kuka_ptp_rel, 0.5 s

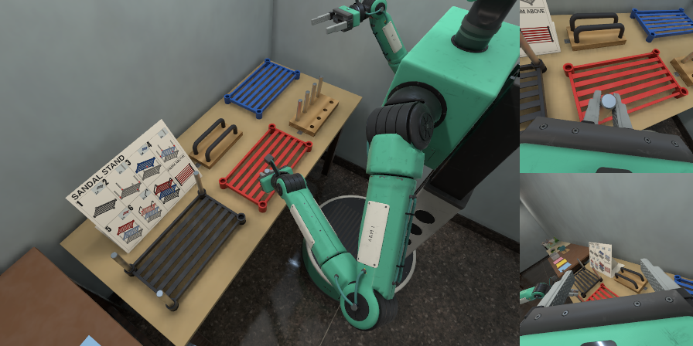R joints 19 28 -3 132 -103 64 -4, 517 -139 500, 50 86 -15, 82 -52 -24, 110. L joints -39 47 4 133 -149 37 12, 395 322 183, 71 -29 -65, -36 -93 3, 19. Torso joints 719. Base. Camera 9 816 1074, 37 -44 -82, -77 -64 0

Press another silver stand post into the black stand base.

R: PTP_REL {A1 -0.04, A2 -0.02, A3 -0.03, A4 -0.07, A5 0.00, A6 -0.03, A7 -0.09}
L: PTP_REL {A1 -10.62, A2 0.88, A3 12.99, A4 -4.03, A5 9.66, A6 -6.88, A7 -4.49}
L: GRIP(0.0)
